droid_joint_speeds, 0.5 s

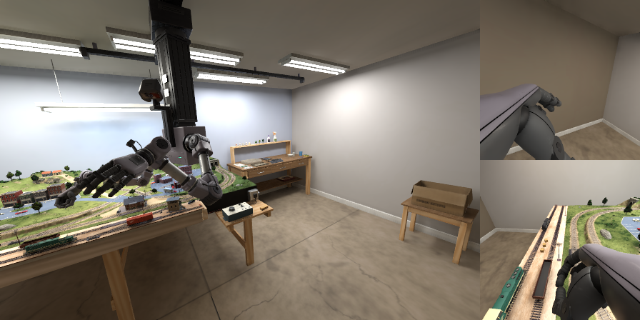R joints 24 24 91 28 -72 47, 628 -386 158, 23 51 -83, 83 -55 -10, 0, tips 15 40 108, 21 52 109, 5 44 68, -12 41 61, -27 39 55. L joints 23 40 125 11 -82 81, 568 432 427, 73 -22 -65, -51 -81 -30, 96, tips 15 12 123, 26 -105 124, 5 -106 125, -16 -106 122, -40 -102 103. Torso joints 784. Base. Camera 651 1034 566, -76 -62 -19, -62 78 -6

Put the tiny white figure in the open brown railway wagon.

[0.00, 0.00, 0.00, 0.00, 0.00, 0.00, 1.00, 0.000, 0.000, 0.000, 0.000, 0.000, 0.000, 0.000, 0.000, 0.000, 0.000, 0.000, 0.000, 0.000, 0.000, 0.000, 0.00, 0.00, 0.00, 0.00, 0.00, 0.00, 0.00, 0.000, 0.000, 0.000, 0.000, 0.000, 0.000, 0.000, 0.000, 0.000, 0.000, 0.000, 0.000, 0.000, 0.000, 0.000, 0.000, 0.125, -0.061, 0.023]
